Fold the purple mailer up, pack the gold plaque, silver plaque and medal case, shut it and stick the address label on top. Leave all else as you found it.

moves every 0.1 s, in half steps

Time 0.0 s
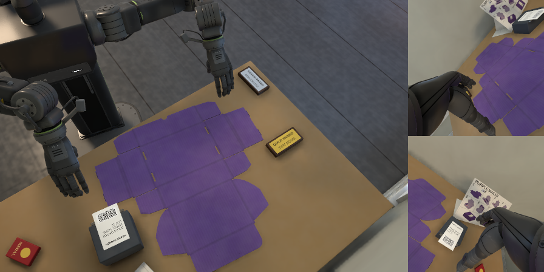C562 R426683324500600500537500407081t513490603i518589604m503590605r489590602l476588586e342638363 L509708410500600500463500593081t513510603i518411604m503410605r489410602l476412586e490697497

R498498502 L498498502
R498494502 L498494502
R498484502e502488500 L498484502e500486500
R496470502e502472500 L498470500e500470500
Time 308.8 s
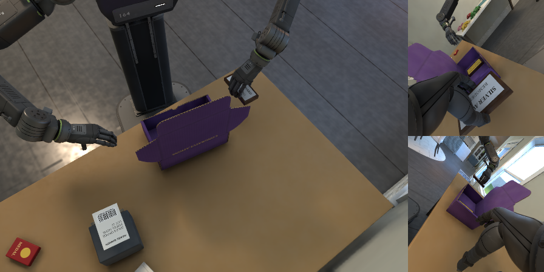C562 R421723364519598494595483526081t513491604i518587605m503587605r489588602l477587586e339672409 L530725416505600493587499549053t513494605i517428605m503428605r490428602l477432592e573666497

L382506427t501477497i500511499e487540383
L380508428498508502500t500478497
L380508428498508502500
L380508430498508502500
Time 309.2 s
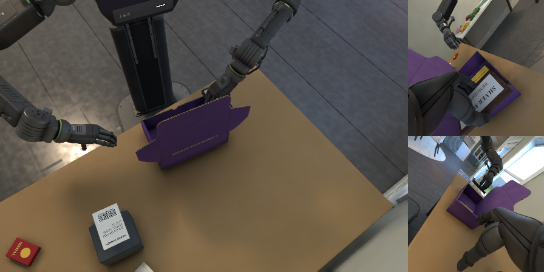C562 R421723363519598494595483526081t513491604i518587605m503587605r489588602l477587586e339673409 L510726403504600493589500546053t513493605i517428605m503428605r490428602l477432592e570673476

L401506444498506500500
L440502466t500480498i500510500
L475500488
Lt500481498i500509500m501507499
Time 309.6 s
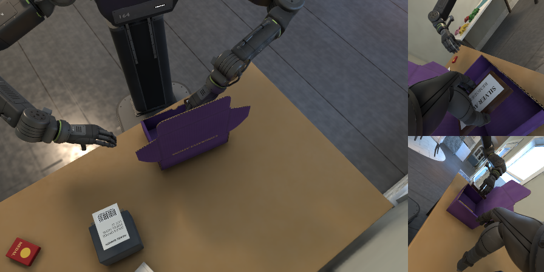C562 R420723363519598494595483526081t513491604i518587605m503587605r489588602l477587586e339673409 L498727395504600493590499543053t513493605i518428605m503428605r490428602l477432592e564677463

hold
Lt500480498i500510500
Lm500508499
hold
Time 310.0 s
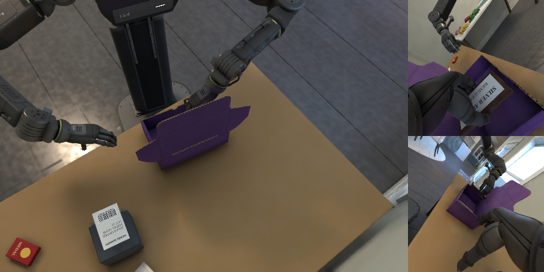C562 R421723363519598494595483526081t513491604i518587605m503587605r489588602l477587586e339673409 L497727395504600492590500543053t513493605i518428606m504428605r490428602l477432592e564677464

L496520496t500478497i499511499
L489558485t500477497
L487596481
L491618485e471550484
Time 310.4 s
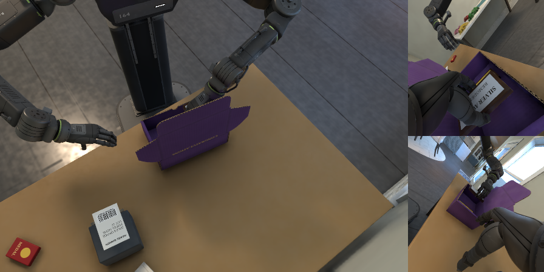C562 R421723364519598494595483526081t513491604i518587605m503587605r489588602l477587586e339673409 L496733393504600492590500543053t513493605i517428605m503428605r490428602l477432592e562681461

L496608496t500478497e476542493
L500580502
L502550504
L500536502t500480498i500510500
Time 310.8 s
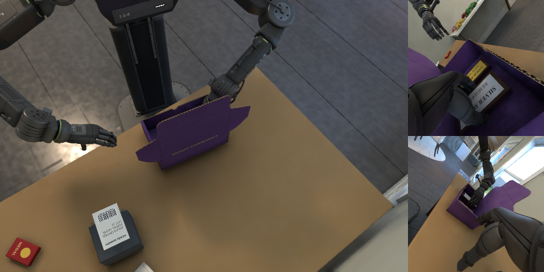C562 R421723363519598494595483526081t513491604i518587605m503587605r489588602l477587586e339672409 L496751392504600492590500543053t513493605i517428605m503428605r490428602l477432592e559687460

L500526502
hold
L502504502t500479497
Lt500478497i500511499
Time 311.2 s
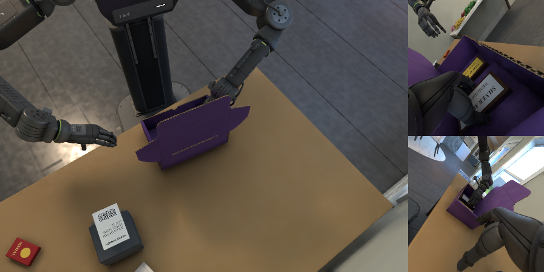C562 R420723363519598494595483526081t513491604i518587605m503587605r489588602l477587586e339672409 L495754392504600492590500543053t513493605i517428606m503428605r490428602l477432592e558689460

Lt500477497
hold
Lt500483498i500508500m500506499r500502500
Lt500494500i500503500m500502500r500501500
Lt500501500i500499500m500499500r500499500l500499500
Lt500501500i500499500m500499500l500498500
Lt500501500i500498500m500498500r500498500l500497500
L500500502t500502500i500498500m500497500r500497500l500497500
Lt500506500i500495500m500495500r500494500l500494500
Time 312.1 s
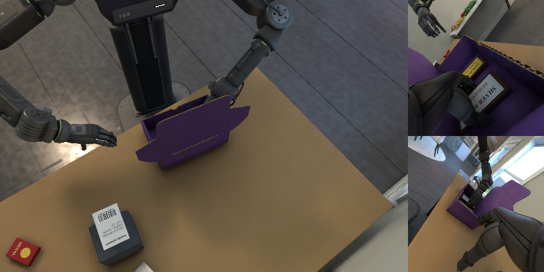C562 R420723363519598494595483526081t513491604i518587605m503587605r489588602l477587586e339672409 L496754392504600492590500543060t513497605i518425605m503425606r489425602l477428592e558689461

Li500495500m500495500r500494500l500492498
hold
Ll500496498
hold
hold
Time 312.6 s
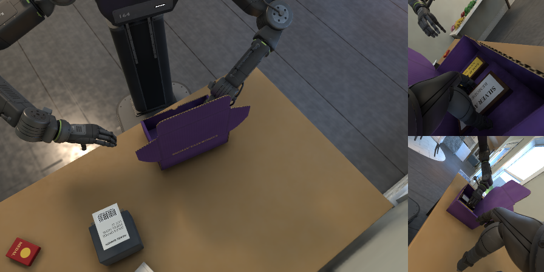C562 R420723363519598494595483526081t513491604i518587605m503587605r489588602l477587586e339673409 L496755392504600492590500543069t513502605i518420605m503420606r489420602l477422591e558689460

L502456502t500505500i500494500m500494500r500494500l499492497
L502412504500498502500t500507499m500492500r500493500
L508380506i500495499r500494500l499493496
L515376515
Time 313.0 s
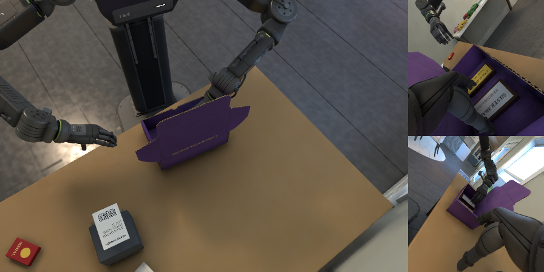C562 R420723363519598494595483526081t513491604i518587605m503587605r489588602l477587586e339673409 L496741392504600492590501544081t513508604i518415606m503413606r489413602l477417588e561684461

L536392528498496502500t500501500
L557414546496494506500
L580440559493490510500
L594456568493488512500e545454619
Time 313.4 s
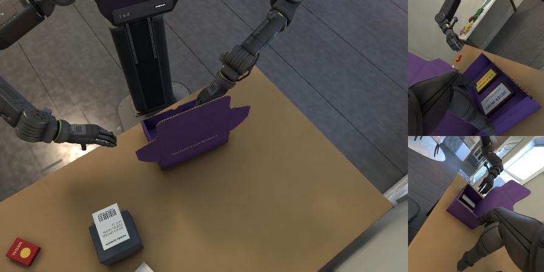C562 R420723363519598494595483526081t513491604i518587605m503587605r489588602l477587586e339673409 L504727398501599489588504547081t513509604i517417606m503413606r489412602l477416588e568676472

L606474571493486510500
L612486569495488510500
L614494567495488510500
L614496565495488510500
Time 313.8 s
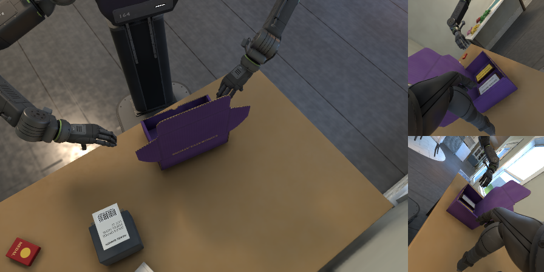C562 R421723364519598494595483526081t513491604i518587605m503587605r489588602l477587586e339673409 L525723411496599485584512553081t513509604i517417606m503413606r489412602l477416588e573669494

L616496565495488510500
L610496563495490510500
L577496545496492506500
hold
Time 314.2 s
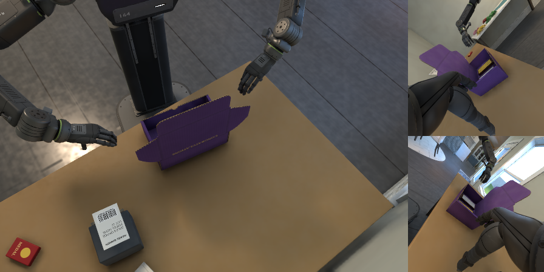C562 R421723364519598494595483526081t513491604i518587605m503587605r489588602l477587586e339673409 L541723420492598481580518558081t513509604i517417606m503413606r489412602l477416588e572662509

hold
hold
hold
hold
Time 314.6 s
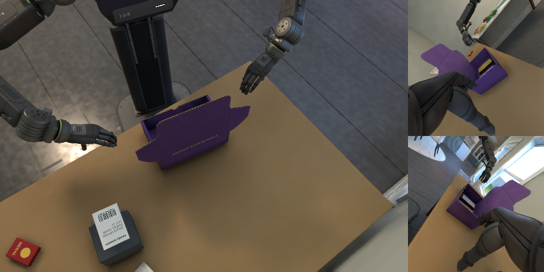C562 R421723363519598494595483526081t513491604i518587605m503587605r489588602l477587586e339673409 L542723420492598481579518558081t513509604i517417606m503413606r489412602l477416588e572661510

B502496503
B506486512
B511476521
B512473523
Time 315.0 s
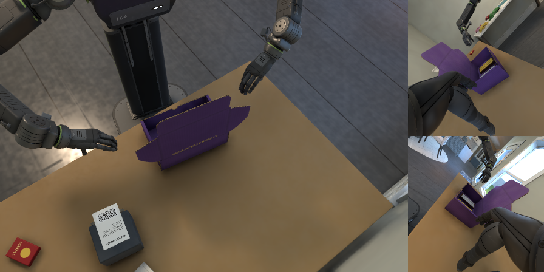C562 R421723358519598495594483530081t513491604i518587605m503587605r489588602l477587586e338673401 L540723420493598481577518562081t513509604i517417606m503413606r489412602l477416588e567661510

B508481515
hold
hold
hold
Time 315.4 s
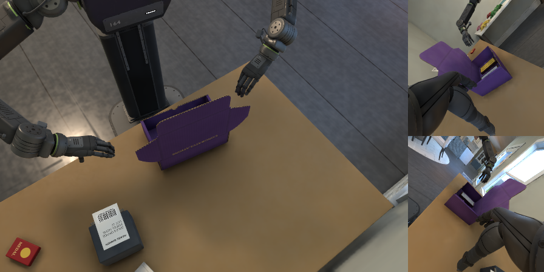C562 R420723354520598495593483532081t513491604i518587605m503587605r489588602l477587586e336672395 L538723418493598481576517563081t513509604i517417606m503413606r489412602l477416588e562661510

hold
hold
hold
hold
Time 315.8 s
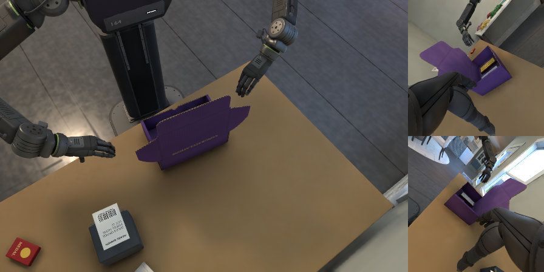C562 R420723354520598495593483532081t513491604i518587605m503587605r489588602l477587586e337673395 L538723418493598481576517563081t513509604i517417606m503413606r489412602l477416588e563661510

hold
hold
hold
hold
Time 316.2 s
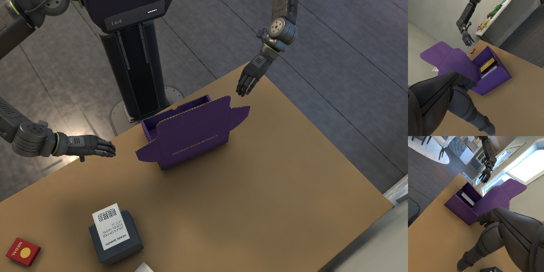C562 R421723354520598495593483532081t513491604i518587605m503587605r489588602l477587586e336673395 L538723419493598481576518563081t513509604i517417606m503413606r489412602l477416588e563661510

hold
R485500487502516500500
R474502472502532502500
R462504460502544502500
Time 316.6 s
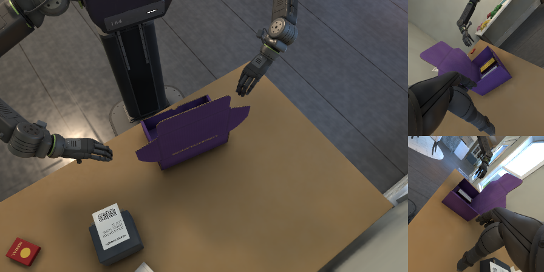C562 R418723351518598494596483521081t513491604i518587605m503587605r489588602l477587586e335671396 L538723418493598481576518563081t513509604i517417606m503413606r489412602l477416588e563661510

R461504455502546502500
R459504455504546502500
R461504455504546502500
R461504455504548502500
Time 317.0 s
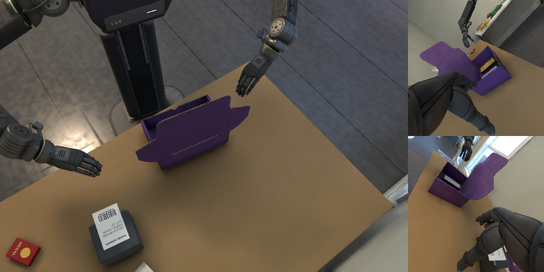C562 R411724343515599492599484493081t513491604i518587605m503587605r489588602l477587586e333668398 L538723418493598481576518563081t513509604i517417606m503413606r489412602l477416588e563661510

R461504455502548504500
R461504455502548504500
R461504455502548504500
R461504455502548502500
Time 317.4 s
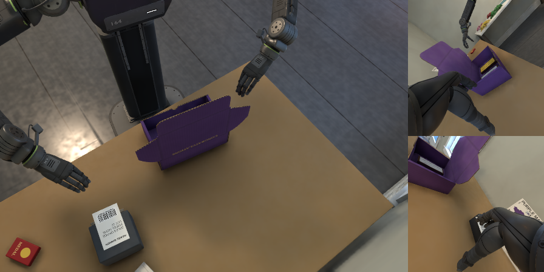C562 R404725335510599490593487465081t513491604i518587605m503587605r489588602l477587586e331665399 L538723418493598481576518563081t513509604i517417606m503413606r489412602l477416588e563661510

R461502455502546502500
R459502455502546502500
R459504455502548502500
R461504453502548502500
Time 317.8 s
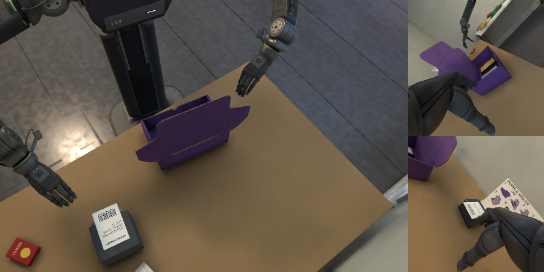C562 R397726327506599490579489440081t513491604i518587605m503587605r489588602l477587586e331664400 L538723418493598481576518563081t513509604i517417606m503413606r489412602l477416588e563661510

R461504453504548504500
R461504453504548504500
R461504455504548504500
R461504455502548504500
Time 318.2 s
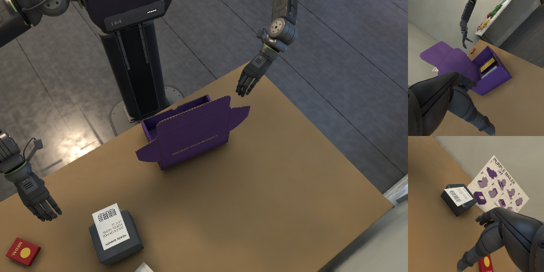C562 R392727320502600491562492422081t513491604i518587605m503587605r489588602l477587586e332666398 L538723418493598481576518563081t513509604i517417606m503413606r489412602l477416588e563661510

R461502455502548504500
R461504453502546504500
R461504453502546504500
R461504453502548504500
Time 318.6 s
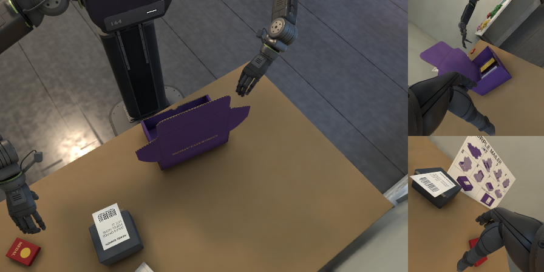C562 R385728311498600493539494408081t513491604i518587605m503587605r489588602l477587586e334669396 L538723418493598481576518563081t513509604i517417606m503413606r489412602l477416588e563661510

R461504455502548502500
R461504455504548502500
R461504455504548504500
R461504453504548504500
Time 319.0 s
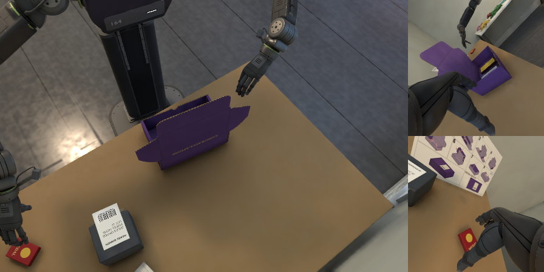C562 R378729303496600496511497401081t513491604i518587605m503587605r489588602l477587586e339674392 L538723418493598481576518563081t513509604i517417606m503413606r489412602l477416588e563661510

R461504453502548504500
R461504453502548504500e546520465
R461504455504548504500e551516461
R461504455504548504500
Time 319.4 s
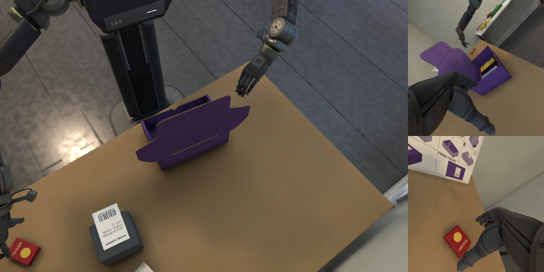C562 R370730294493600501479499402081t513491604i518587605m503587605r489588602l477587586e346678387 L538723418493598481576518563081t513509604i517417606m503413606r489412602l477416588e563661510

R463504458504544504500
R476502470502530504500
hold
R498498498500506502500
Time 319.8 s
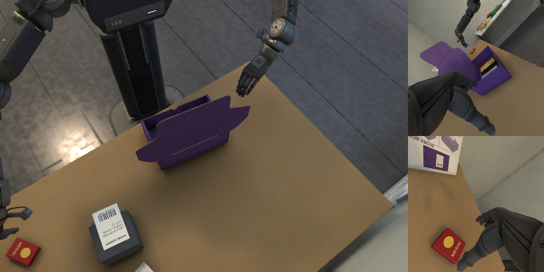C562 R366731289492600503463500407081t513491604i518587605m503587605r489588602l477587586e354680382 L538723418493598481576518563081t513509604i517417606m503413606r489412602l477416588e563661510

R498498502
hold
hold
R502536502
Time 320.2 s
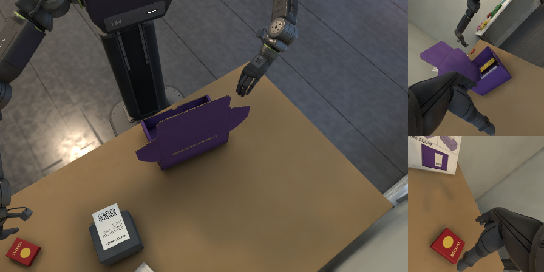C562 R366731289492600503462500407081t513491604i518587605m503587605r489588602l477587586e354680381 L538723418493598481576518563081t513509604i517417606m503413606r489412602l477416588e563661510

R502572504
R502600504
R500600502
R500582504
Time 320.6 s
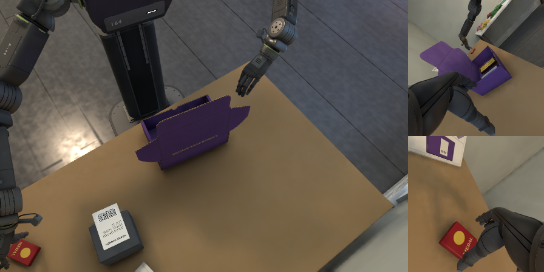C562 R366745289492600504462500407081t513491604i518587605m503587605r489588602l477587586e359685381 L538723418493598481576518563081t513509604i517417606m503413606r489412602l477416588e563661510

R500558504
R500542504
R498534502
R500522502
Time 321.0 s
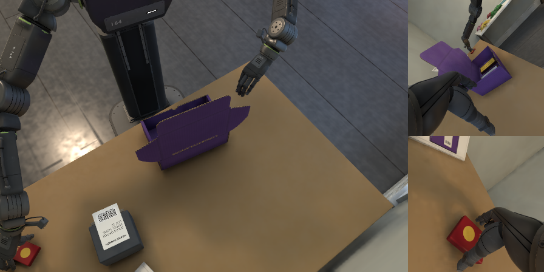C562 R366755289492600503462500407081t513491604i518587605m503587605r489588602l477587586e363689381 L538723418493598481576518563081t513509604i517417606m503413606r489412602l477416588e563661510

R500510502
hold
hold
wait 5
R500496502t500505501i500495500m500495500r500494500l500496502
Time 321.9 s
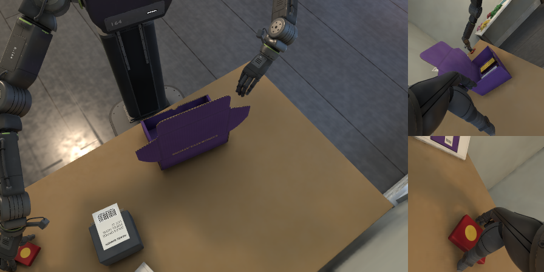C562 R366755289492600503462500407081t513491604i518586605m503587605r489587602l477586587e364689381 L538723418493598481576518563081t513509604i517417606m503413606r489412602l477416588e563661510

Rt500511501i500490500m500489500r500489500l500491504
Ri500491500m500488500r500488500
Rt500508500i500494499m500488500r500489500l500494503
Rt500495500i500493499m500495500r500495500l500493502
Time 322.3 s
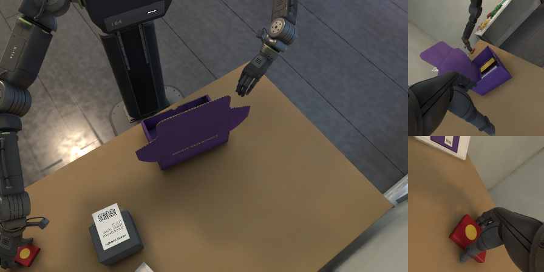C562 R366755289492600503462500407059t513503607i517575606m503573605r489573602l477577591e364689381 L538723418493598481576518563081t513509604i517417606m503413606r489412602l477416588e563661510

Rt500490498i500497500m500499500r500496500
Ri500496500m500502500
Rt500511501i500496500m500496499
Rt501528502i500489499m500492499
